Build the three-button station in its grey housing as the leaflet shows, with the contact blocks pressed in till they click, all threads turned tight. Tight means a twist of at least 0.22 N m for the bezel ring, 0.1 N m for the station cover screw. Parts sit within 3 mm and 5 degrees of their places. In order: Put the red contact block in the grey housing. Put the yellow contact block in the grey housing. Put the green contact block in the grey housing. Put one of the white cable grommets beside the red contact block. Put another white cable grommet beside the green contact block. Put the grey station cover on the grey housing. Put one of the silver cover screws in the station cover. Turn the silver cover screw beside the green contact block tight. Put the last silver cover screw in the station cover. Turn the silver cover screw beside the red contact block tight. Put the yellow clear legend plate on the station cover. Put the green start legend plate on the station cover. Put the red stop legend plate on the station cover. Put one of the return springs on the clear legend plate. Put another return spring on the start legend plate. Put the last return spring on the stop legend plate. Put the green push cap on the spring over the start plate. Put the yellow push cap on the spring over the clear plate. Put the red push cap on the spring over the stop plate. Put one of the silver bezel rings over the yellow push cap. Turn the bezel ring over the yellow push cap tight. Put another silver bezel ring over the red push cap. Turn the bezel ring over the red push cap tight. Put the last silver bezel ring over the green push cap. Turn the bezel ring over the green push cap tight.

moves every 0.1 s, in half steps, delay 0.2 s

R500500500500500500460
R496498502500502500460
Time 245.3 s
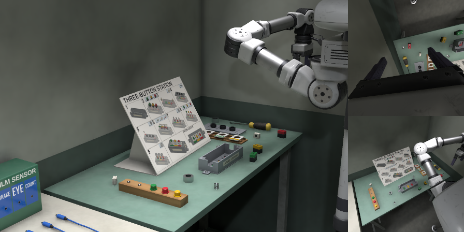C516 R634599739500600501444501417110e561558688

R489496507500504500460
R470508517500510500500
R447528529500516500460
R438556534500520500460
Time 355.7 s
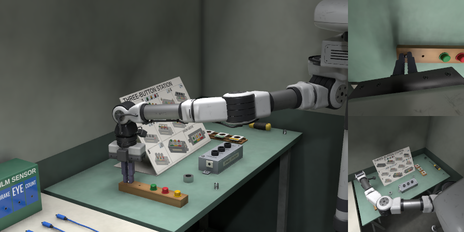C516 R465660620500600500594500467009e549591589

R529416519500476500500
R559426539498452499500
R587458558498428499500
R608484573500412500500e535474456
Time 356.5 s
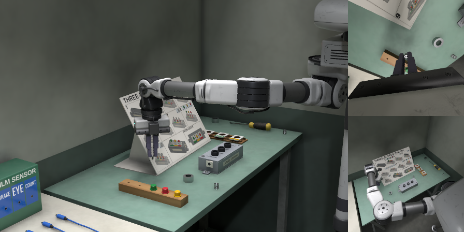C516 R493643639499600499588501547009e559577578

R619500582501400498500
R620502581501400498500
R619500582501400498500
R619500582501398498500
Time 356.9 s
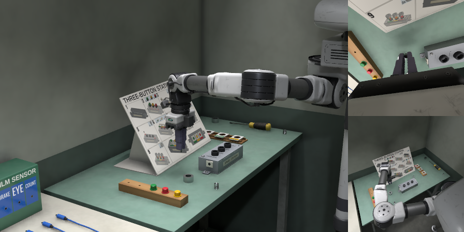C516 R514643653500600500545500589009e561570578

R619500582500400497500
R617500581500402497500
R614500578500404500500e470470564
R607502575500408500500e461502561
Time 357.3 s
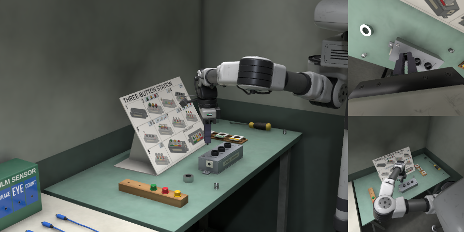C516 R538643670500600500477500597009e557562586

R599504568500416500500e459512567
R574518552501436498500
R545532530500458500500
R520536514501480498500
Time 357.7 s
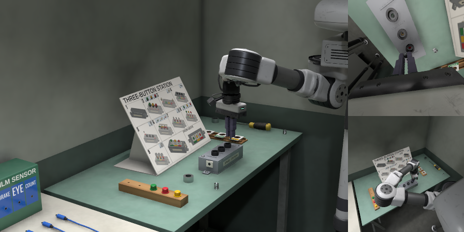C516 R559644685500600500426500567009e550562599

R506530505
R500518500500498500500
R500506500
hold
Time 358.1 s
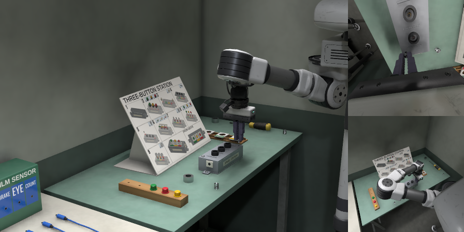C516 R563651688501600501418500557009e547564603

hold
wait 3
R500504500
R502506501499500502500
R502506501
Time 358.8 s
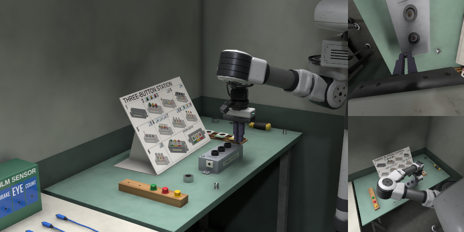C516 R563651688500600501417500556009e547564603

R502506501
hold
R500504500
R498504499
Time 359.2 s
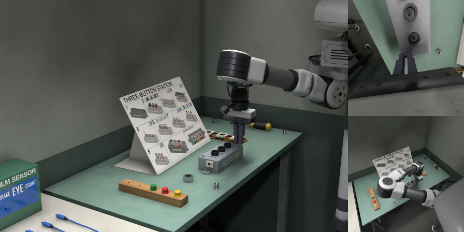C516 R564652688500600500417500556009e547564604

R500506500
R500504500
R500504500
R500504500
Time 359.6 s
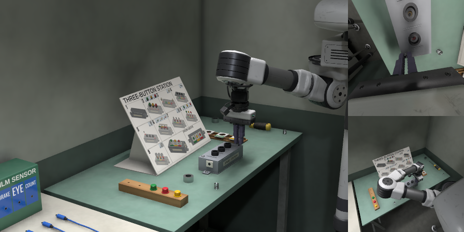C516 R564653688500600500417500556009e546565604

R500504500
hold
hold
R500504500500530500500
R500504500500562500500
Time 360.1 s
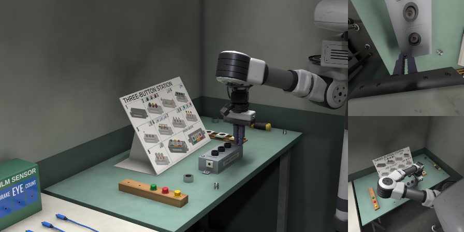C516 R564654688500600500417500556009e546565604

R500504500501594498500
R500504500501614498500
R500504500500624500500
R500504500500626500500
